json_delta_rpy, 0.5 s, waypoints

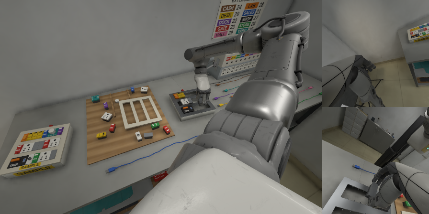R 266 -652 112, 1 1 -100, -68 73 0, 41, tips 14 21 134, 26 78 135, 7 78 135, -11 46 60. L 406 561 310, 0 0 -100, -100 0 0, 104, tips 9 10 133, 25 -112 135, 6 -113 135, -11 -113 131. Base. Head -52 46. Camera 101 -64 642, 42 -55 -72, -79 -61 0

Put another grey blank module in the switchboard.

{"right": {"position": {"x": -32.6, "y": -58.4, "z": -12.3}, "rotation": {"roll": -0.3, "pitch": 0.3, "yaw": 11.2}, "grip": 0.25, "thumb": {"thumb_x": -1.0, "thumb_y": 11.0, "thumb_z": -2.0}, "index": {"index_x": -1.0, "index_y": -5.7, "index_z": -0.7}, "middle": {"middle_x": -0.2, "middle_y": -5.2, "middle_z": -1.2}, "ring": {"ring_x": 0.0, "ring_y": -0.4, "ring_z": 0.1}}, "left": {"position": {"x": 0.1, "y": -0.5, "z": 0.3}}, "head": {"pan": 0.1, "tilt": 0.0}}
